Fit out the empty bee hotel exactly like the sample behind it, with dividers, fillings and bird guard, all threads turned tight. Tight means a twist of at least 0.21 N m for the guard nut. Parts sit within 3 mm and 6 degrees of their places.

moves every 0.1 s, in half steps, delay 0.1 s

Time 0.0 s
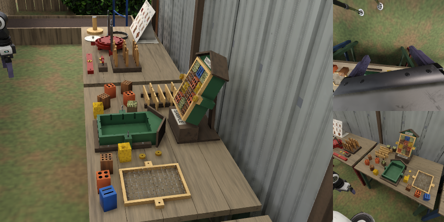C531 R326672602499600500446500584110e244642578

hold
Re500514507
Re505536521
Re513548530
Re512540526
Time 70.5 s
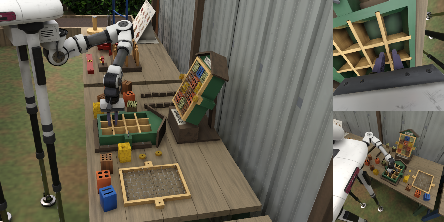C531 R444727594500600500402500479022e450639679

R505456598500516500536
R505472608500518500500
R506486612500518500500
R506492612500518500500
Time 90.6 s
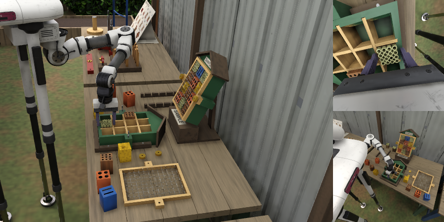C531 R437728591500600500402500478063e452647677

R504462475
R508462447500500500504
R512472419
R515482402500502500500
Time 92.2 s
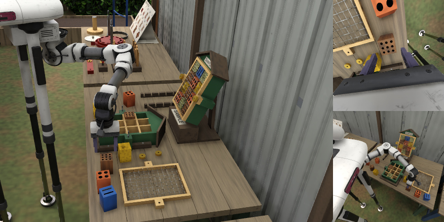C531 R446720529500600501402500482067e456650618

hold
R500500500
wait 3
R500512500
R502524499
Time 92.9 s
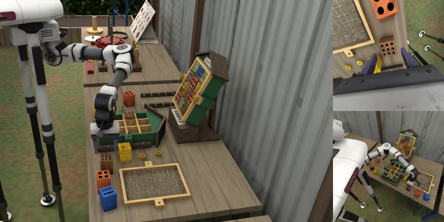C531 R446721529500600500402500482067e456651617

R502534499
R500538500
R498536501500502500500
R499526498
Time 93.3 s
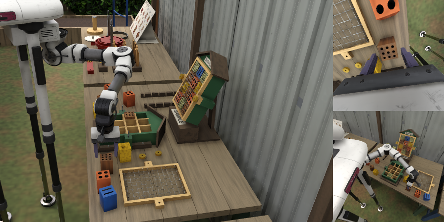C531 R446727528500600500402500482067e456653617

R500514500
hold
hold
R500500500500500500474
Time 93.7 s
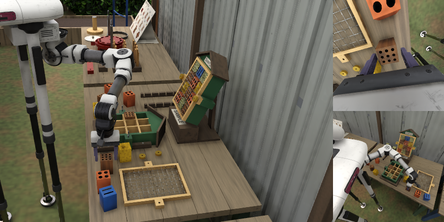C531 R446730528500600500402500482067e456655616

hold
hold
hold
hold
hold
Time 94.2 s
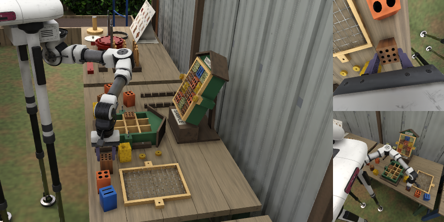C531 R446730528500600500402500482050e456655616

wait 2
R500486500
R500470500
R500446503500498500500
R500428510
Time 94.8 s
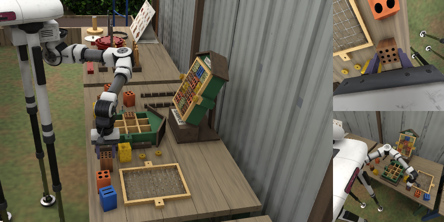C531 R446726529500600500402500482050e456654617

R497414527
R494412546500498500500
R493424568
R489444586
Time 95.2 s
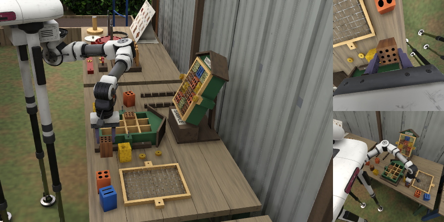C531 R445709535500600500402500481050e456645623

R486468600501498502500
R486486605e504490599
R487498607503498500500
R486502605503498500500
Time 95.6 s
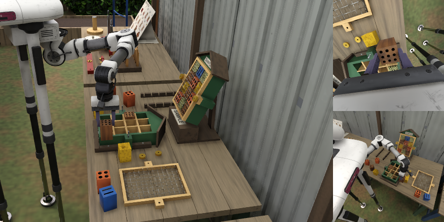C531 R443704556500600500402500480050e457639642

R487506597
R488512581500498500500
R493518555
R495518531
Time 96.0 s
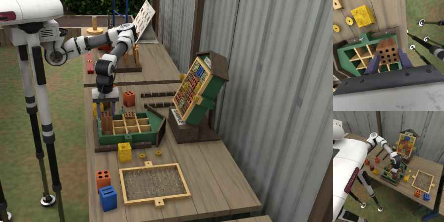C531 R440706575501600500402501478050e455639663

R498512514
R499506506
hold
hold
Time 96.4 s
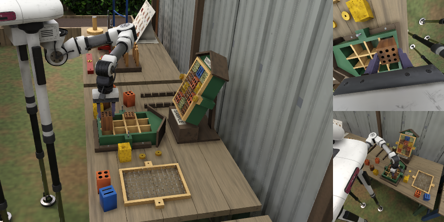C531 R440708577501600501402501478050e455639665

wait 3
R503516498504500509500
R506530495510500517500
R506528495
R503516498504500505500
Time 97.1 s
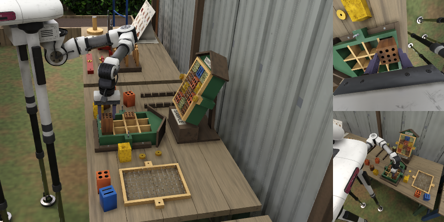C531 R440711576495600504402496478050e456642663

R504506499
R506504498
R502508499496500495500
R496516501496500491500
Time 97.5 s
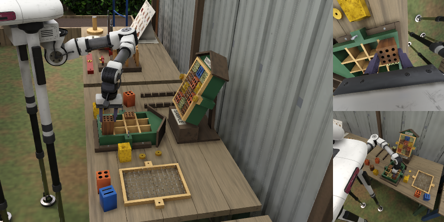C531 R442713576492600506403494478050e456644662

R492528503493500490500
R492538503493500490500
R495546504
R497546502
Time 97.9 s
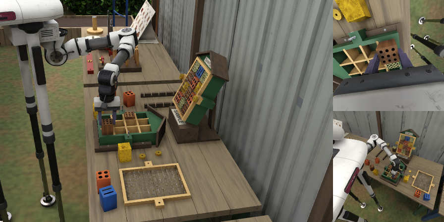C531 R440719576499600501402499478050e456645663

R498540501
R500528500
R500516500
R498510501
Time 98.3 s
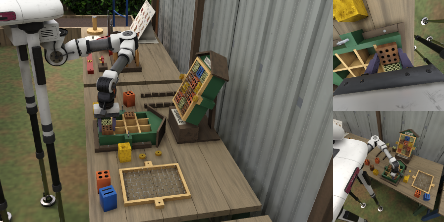C531 R440727577500600501402500478050e457649662

hold
hold
R500500500500500500513
hold
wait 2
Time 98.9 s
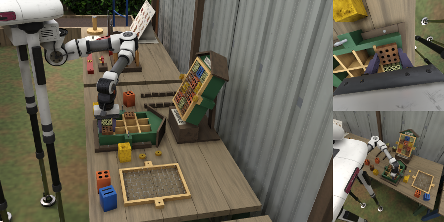C531 R440728577500600501402500478050e457649663

hold
hold
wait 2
R500488500
R499472496500500500504
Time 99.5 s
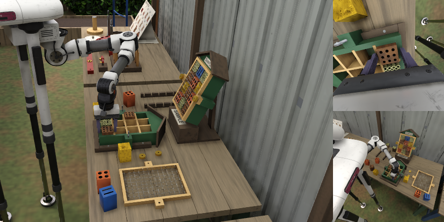C531 R440728577500600501402500478063e457649663

R503462473
R506462444
R508472417500498500500
R511482400
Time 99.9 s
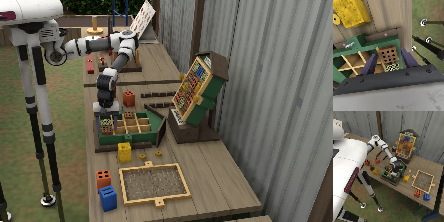C531 R441721571500600501402500478067e458646658

R509490391500498500500
R510496388500498500500
R511500390
R511500390499498498500
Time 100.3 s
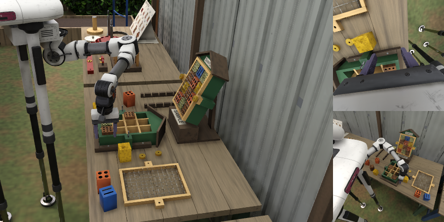C531 R443719550500600501403500477067e459647637

R511500390499496498500
R511502390
R511504390
R512504392499498498500
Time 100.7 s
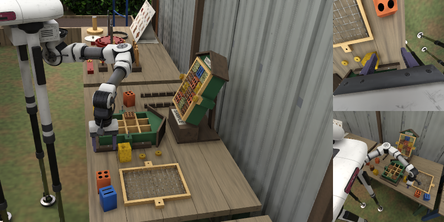C531 R445718527500600501403500475067e455650616

R511506400
R510506416
R508508440
R506506461
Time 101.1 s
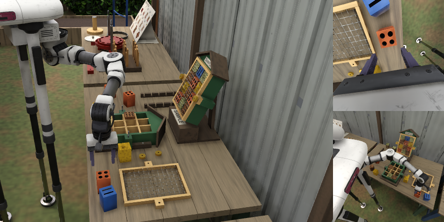C531 R447719507499600501403500474067e446653596

R505506479
R503502490
hold
hold
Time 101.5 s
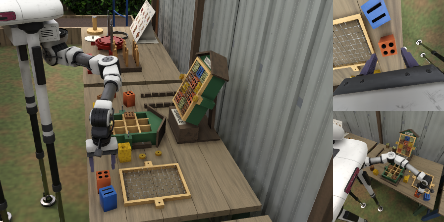C531 R447720501500600501403500474067e443655590

R501500502500498500500
hold
R500500500
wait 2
R500512500
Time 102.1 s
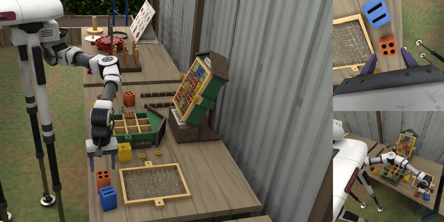C531 R447720501500600500404500473067e443655591

R502524499
R500536497
R499538498
R500534500
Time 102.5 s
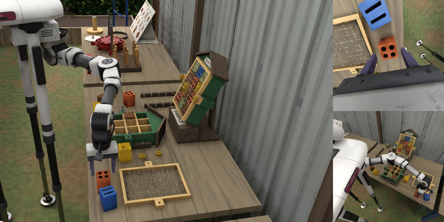C531 R447725501500600501404500473067e443657590

R501526502
R500514500
hold
hold
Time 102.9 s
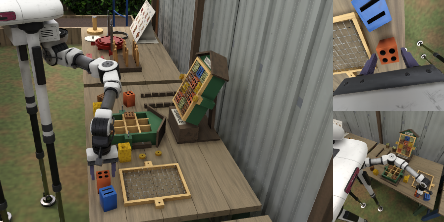C531 R447730501500600500404500473067e443660590

R500500500498500501474
hold
R500500500500500500500
hold
hold
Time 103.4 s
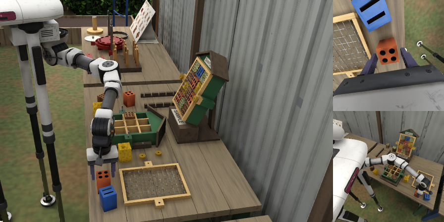C531 R447730501500600500404500473051e443660590

hold
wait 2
R501488504
R498476511500498500500
R497460532500486500500
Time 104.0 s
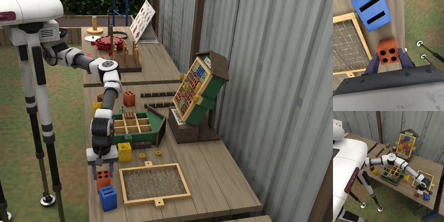C531 R447730501500600500404500473050e443660590

R492450553500472500500
R490446574500458500500
R487444587500448500500
R487446594500444500500
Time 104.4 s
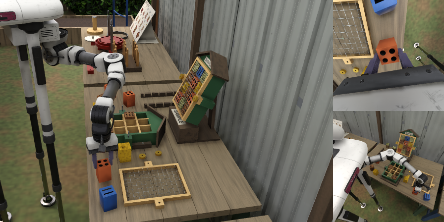C531 R446721511500600500410500457050e449653600

R489446596500442500500
R492452598501442502500
R496456600501442502500
R503462602501442502500
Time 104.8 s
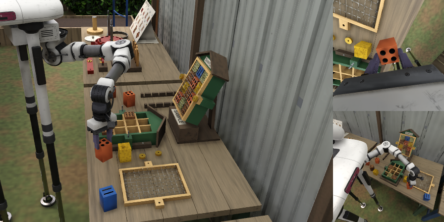C531 R444710533500600500438500422050e456641624

R510468604500442500500e506470602
R518476606501442502500
R526484605501442502500
R532492603501442502500
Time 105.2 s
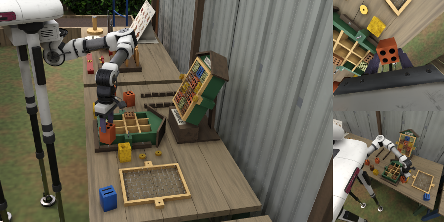C531 R445705551500600500469500405050e456637641

R533498602502444499500
R531504592502450499500
R527510577500458500500
R518514551501472502500
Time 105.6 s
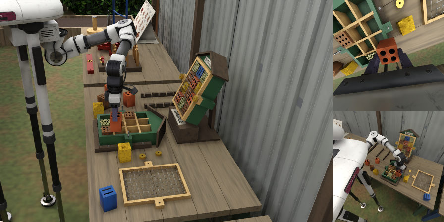C531 R452705574500600500511500401050e452632665

R511516532501484502500
R505510514
R504504505
hold
